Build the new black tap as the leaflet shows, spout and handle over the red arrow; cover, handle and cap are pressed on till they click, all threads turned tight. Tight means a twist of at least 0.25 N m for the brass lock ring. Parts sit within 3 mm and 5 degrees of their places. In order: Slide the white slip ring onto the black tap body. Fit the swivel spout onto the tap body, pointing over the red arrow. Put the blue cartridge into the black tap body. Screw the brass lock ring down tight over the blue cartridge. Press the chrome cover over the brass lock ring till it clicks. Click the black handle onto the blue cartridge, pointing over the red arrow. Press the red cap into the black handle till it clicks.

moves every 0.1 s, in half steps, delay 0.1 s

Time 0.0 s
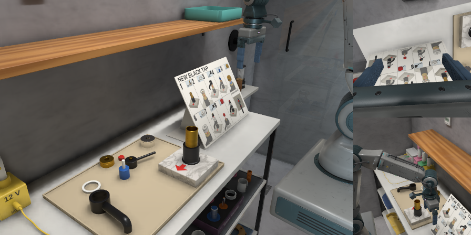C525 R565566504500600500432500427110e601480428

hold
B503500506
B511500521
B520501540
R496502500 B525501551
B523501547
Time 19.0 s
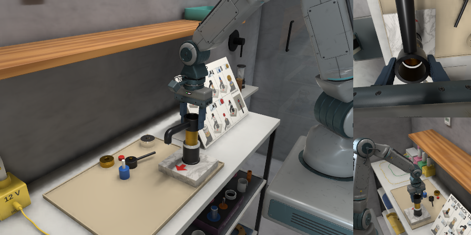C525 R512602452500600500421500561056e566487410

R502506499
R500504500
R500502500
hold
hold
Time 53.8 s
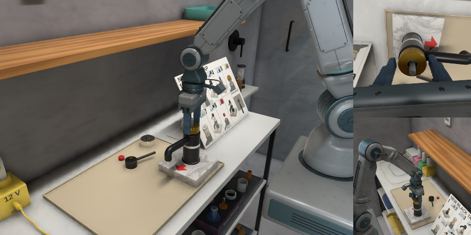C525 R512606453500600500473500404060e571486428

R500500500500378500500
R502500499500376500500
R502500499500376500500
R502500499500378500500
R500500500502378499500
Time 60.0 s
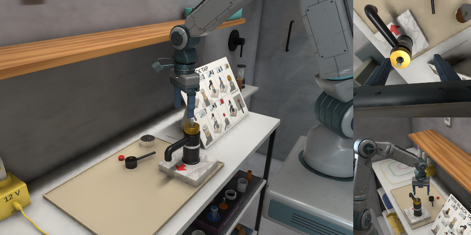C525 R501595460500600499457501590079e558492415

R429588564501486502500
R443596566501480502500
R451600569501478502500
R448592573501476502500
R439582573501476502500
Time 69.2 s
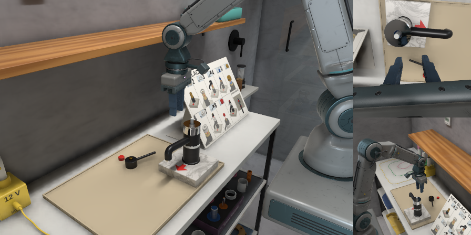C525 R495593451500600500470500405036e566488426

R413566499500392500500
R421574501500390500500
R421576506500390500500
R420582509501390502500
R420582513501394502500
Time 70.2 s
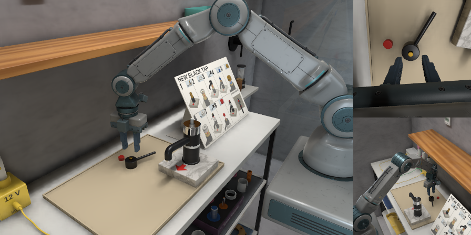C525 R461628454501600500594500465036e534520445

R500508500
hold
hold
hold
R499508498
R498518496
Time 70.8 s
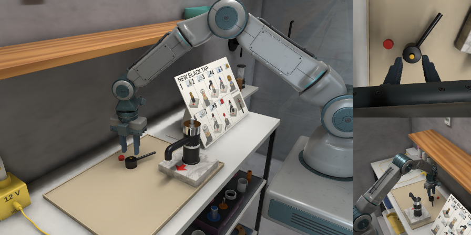C525 R461629454500600500594500467036e533521445

R499528498
R498530501
R500522500
R500514500
hold
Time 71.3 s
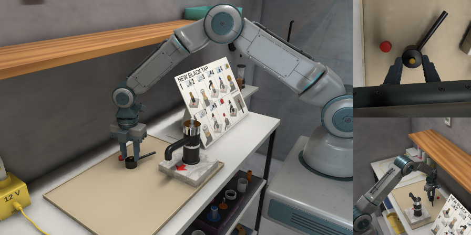C525 R461635454500600500594500467036e531524445

hold
hold
R500498500498500501464
hold
hold
hold
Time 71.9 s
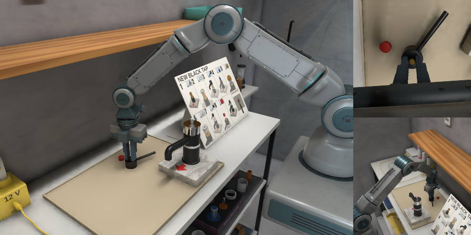C525 R461635454500600500594500467011e531524446

hold
hold
R501476493500510500500
R500452482500524500500
R499422456500548500500
R502410433500572500500
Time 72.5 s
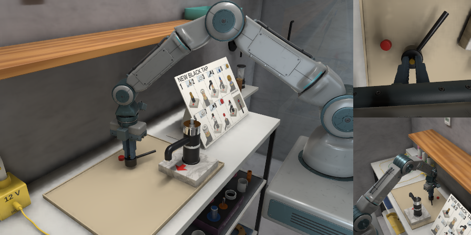C525 R461629452500600500590500457011e533519442

R508402419500590500500
R518404421500600500500
R536406439500604500500
R549408459499606498500
R565414487499606498500
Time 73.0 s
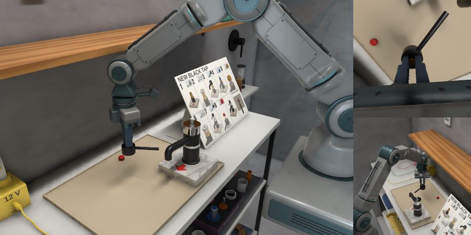C525 R465606434499600500532501405011e544502425

R576424511500606500500
R582434530500606500500
R585438540498606501500
R586438546497606499500
R588438547499606498500
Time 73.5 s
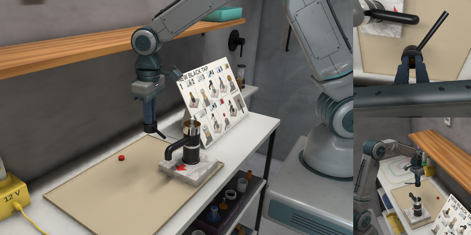C525 R484588439499600500444499417011e564488420

R597450547499602498500
R602470549500596500500
R595496546500580500500
R575516538500560500500
R544530524499540498500
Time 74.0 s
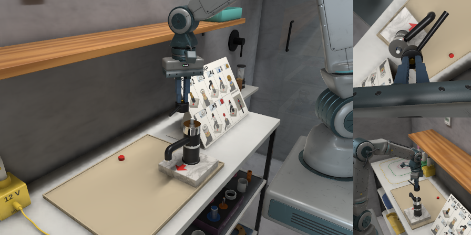C525 R508580450499600500402499482011e581481420

R521534512499524498500
R506524504
hold
R500500500501500502500
hold
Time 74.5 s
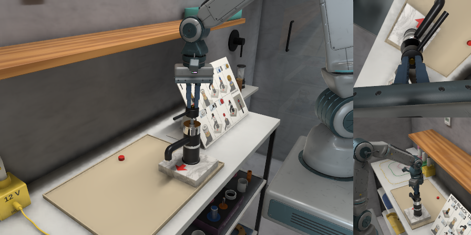C525 R512586453500600500400500497011e581482421

hold
hold
R502506499
R502512499
R500514500
R498512501
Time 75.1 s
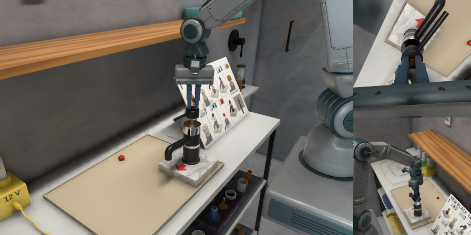C525 R512588453499600500400499497011e580482421

R500508500
R502506499
hold
R500502500
hold
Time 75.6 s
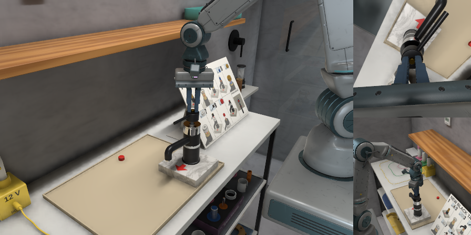C525 R512589453499600500400499497011e579482421

hold
hold
R501508502
R501518502500502500500
R500524500
R500526500e480508494
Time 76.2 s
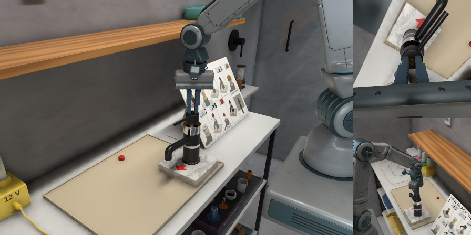C525 R512592453499600500400499498011e577483421

R500524500
R500532500
hold
R500530500
hold
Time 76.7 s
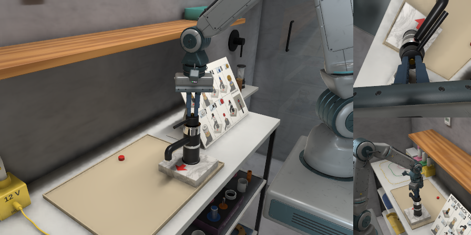C525 R512593453499600500400499498011e576483420

hold
R500516500
R500502500
R500498500
R500496500
R500494500
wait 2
R500496500
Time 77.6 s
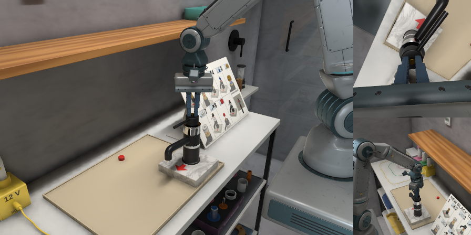C525 R512593453500600500400500498011e576483420

R500498500500500500515
hold
hold
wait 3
R493484499
R479468499500500500520
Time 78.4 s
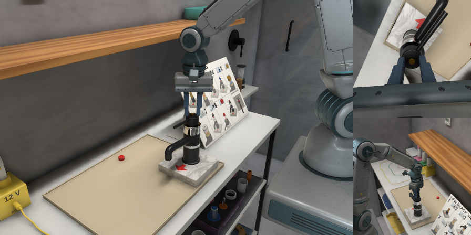C525 R512592453500600500400500498026e577483420

R448470498
R417492497
R394532495
R391566494
R397590493
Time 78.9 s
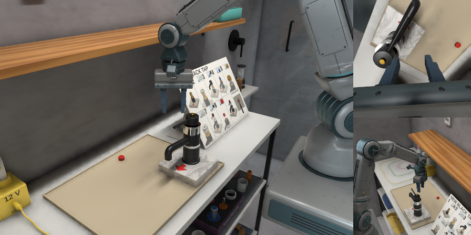C525 R492594451500600500400500498046e561490420

R401600496
R400602509
R398598523
R396590538501500502500
R399584545
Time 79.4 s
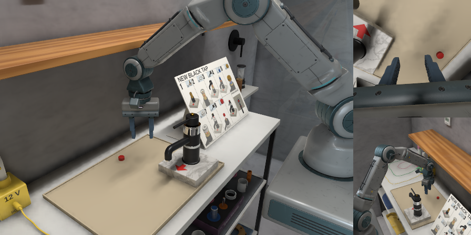C525 R467618454500600500400500498046e535512424

R411574546
R426566541
R452554529
R473544517
R489524510
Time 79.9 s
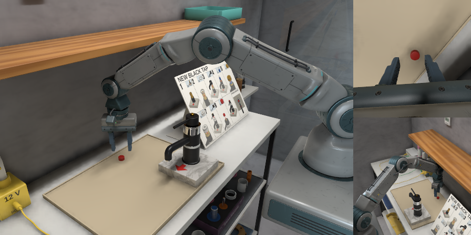C525 R451633462500600500400500498046e522533431

R497508504
hold
hold
R500500500
R499508503
R500520504
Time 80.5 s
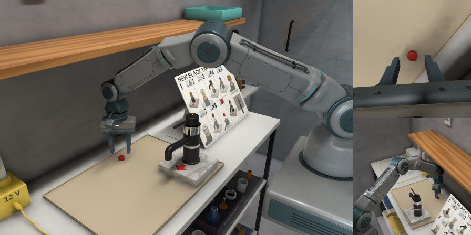C525 R451634463500600500400500498046e522534431

R500530504
R499534503
R500528500
R500518500
R500506500
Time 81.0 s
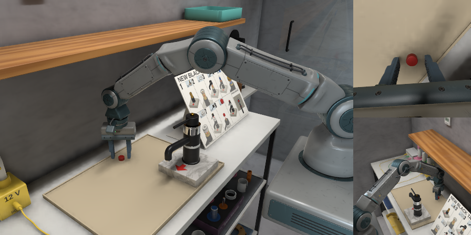C525 R450641463500600500400500498046e520538432

R501502502
hold
R500500500500500500464
R500500500
hold
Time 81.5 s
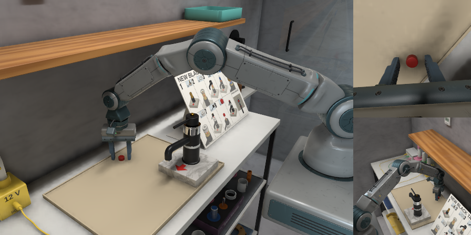C525 R450642464500600500400500498022e520539432

hold
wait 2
R510474498
R522448494
R547416487
R573406481
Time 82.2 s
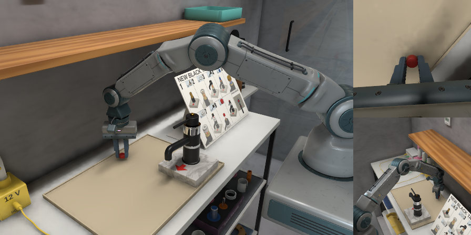C525 R453635463499600500400499498020e524530430

R595402476
R604406473
R604406476
R601402479
R596396484
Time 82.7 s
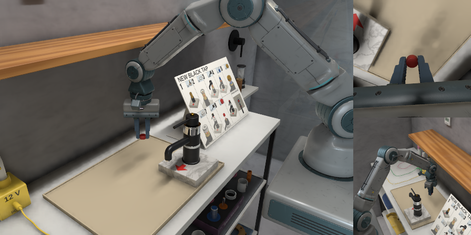C525 R476612457499600500400499498020e545502424

R593392485
R593396487
R597406490
R599436489
R591468491
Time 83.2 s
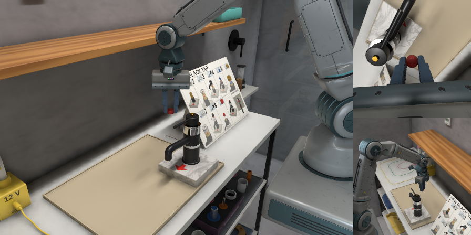C525 R500587454499600500400499498020e573484420

R567502493
R540518497499500498500
R517518499
hold
R500502500
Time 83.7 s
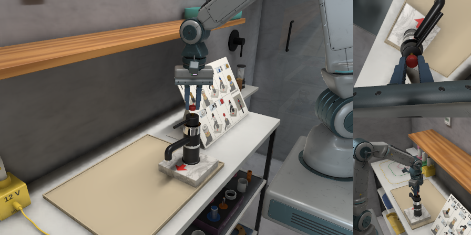C525 R512588453500600500400500498020e580482420

hold
hold
R500506500
R500512500
R500516500
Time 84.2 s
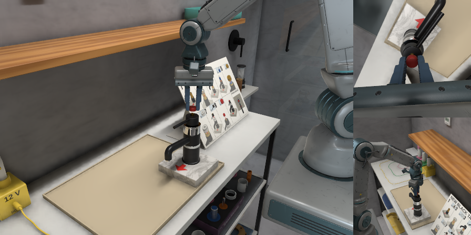C525 R512589453500600500400500498020e579482420

R500512500
R500510500
R500508500
hold
hold
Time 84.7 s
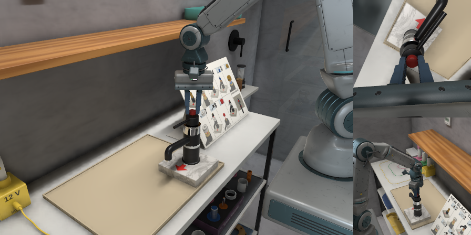C525 R512591453500600500400500498020e577483420

hold
R500508500
R501518502
R501522502
R500522500
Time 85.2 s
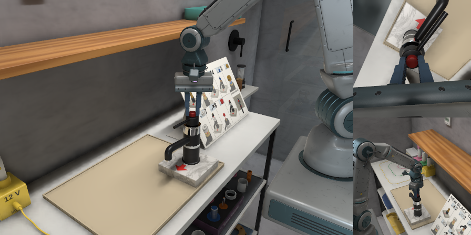C525 R512593453499600500400499498020e576483421

R500524500
hold
hold
R500512500
R500502500
R500498500
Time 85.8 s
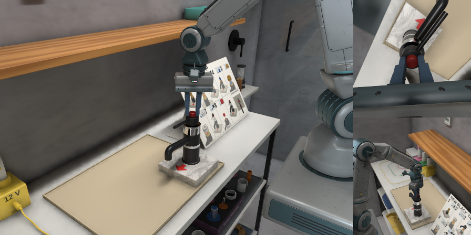C525 R512593453500600500400500498020e577483421

hold
R500496500
hold
hold
R500498500
R500498500500500500515
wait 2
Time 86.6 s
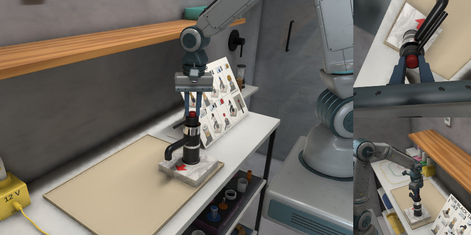C525 R512592453499600500400499498035e577483421

hold
R503498501
R504482500
R508462498500500500525
R527446492
R548442484
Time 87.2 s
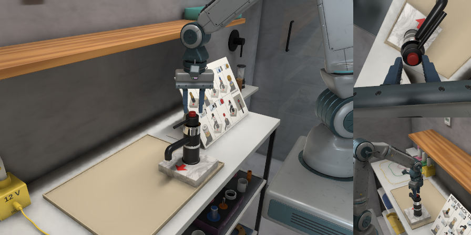C525 R513587452500600500400500498053e583481420

R562450477
R563464475
R552480478
R537490485
R521496492
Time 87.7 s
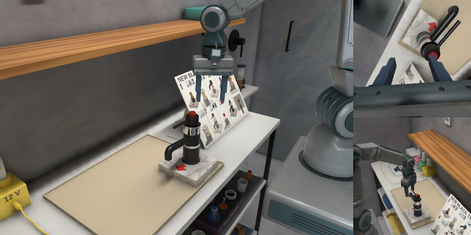C525 R527578447499600500400499498060e601478420

hold
hold
hold
hold
hold
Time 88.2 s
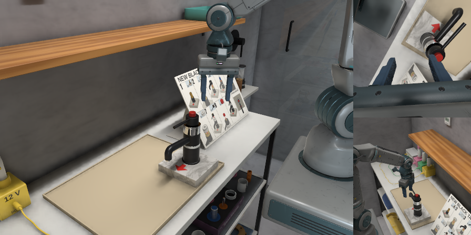C525 R529578447500600500400500498060e602478420

hold
hold
hold
hold
hold
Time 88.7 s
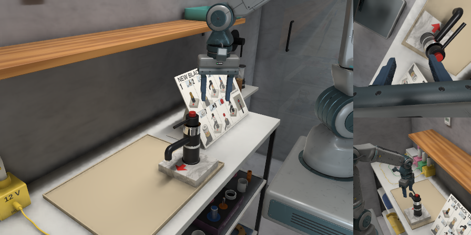C525 R529578447500600500400500498060e602478420

hold
hold
hold
hold
hold
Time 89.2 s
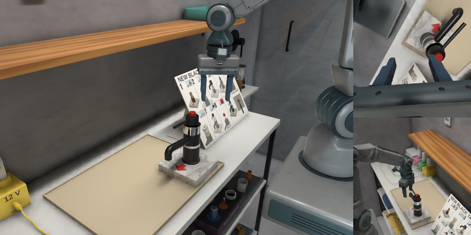C525 R529578447500600500400500498060e602478420

done
